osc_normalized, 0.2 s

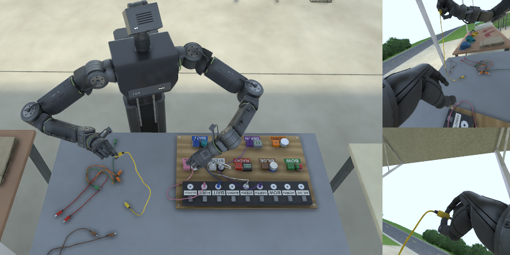R 499 -198 442, 82 53 -22, 28 -3 96, 2, tips 15 28 90, 15 48 91, 5 38 53, -8 36 47, -18 35 43. L 483 82 259, -29 -31 -90, -40 90 -18, 15, tips 13 -20 105, 13 -59 105, 6 -37 62, -8 -34 56, -17 -33 50. Base. Camera 1162 -169 1436, -57 21 -79, 31 95 3

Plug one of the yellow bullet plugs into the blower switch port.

[0.123, 0.174, -0.168, -0.005, -0.051, -0.191, 0.99, 0.000, 0.000, 0.000, 0.000, 0.000, 0.000, 0.000, 0.000, 0.000, 0.000, 0.000, 0.000, -0.002, 0.001, -0.008, 0.196, -0.113, 0.139, -0.168, 0.273, 0.195, 0.62, 0.000, 0.000, 0.000, 0.000, 0.000, 0.000, 0.000, 0.000, 0.000, 0.000, 0.000, 0.000, 0.000, 0.000, 0.000, 0.000, 0.000, 0.000]
